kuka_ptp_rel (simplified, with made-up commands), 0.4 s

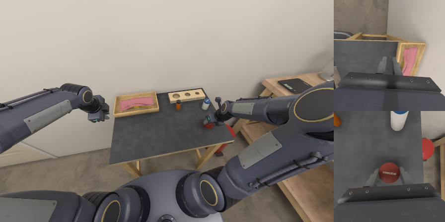R joints -9 8 -35 124 -10 24 -21, 390 -350 38, 34 1 -94, 2 -100 0, 55. L joints -11 5 -4 109 -28 51 -70, 449 233 160, 34 0 -94, 94 1 34, 16. Torso joints 449. Base. Head -10 50. Camera 48 -14 618, 63 -11 -77, -17 -98 0

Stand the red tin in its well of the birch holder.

R: PTP_REL {A1 -3.74, A2 -1.90, A3 -0.13, A4 -2.59, A5 -3.65, A6 4.97, A7 5.54}
R: GRIP(45.8)
L: PTP_REL {A1 0.00, A2 -0.06, A3 0.00, A4 0.06, A5 -0.01, A6 -0.01, A7 0.01}
